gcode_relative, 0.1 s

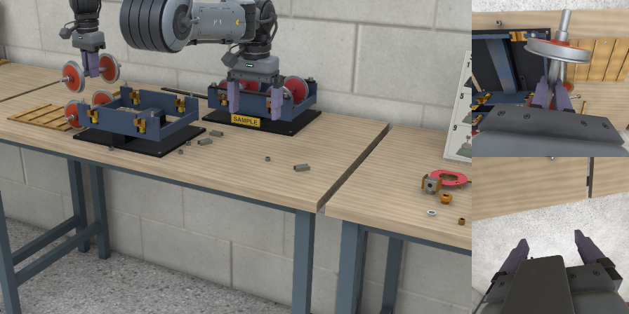R 159 -247 210, 0 0 -100, 0 -100 0, 94. L 346 382 176, 1 0 -100, 21 98 0, 15. Base. Camera -991 -812 638, 81 43 -39, 47 -88 0

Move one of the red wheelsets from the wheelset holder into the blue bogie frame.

T2 G91 G1 X4.5 Y-20.0 Z-7.1 A-0.4 B0.6 C2.9 S7.3
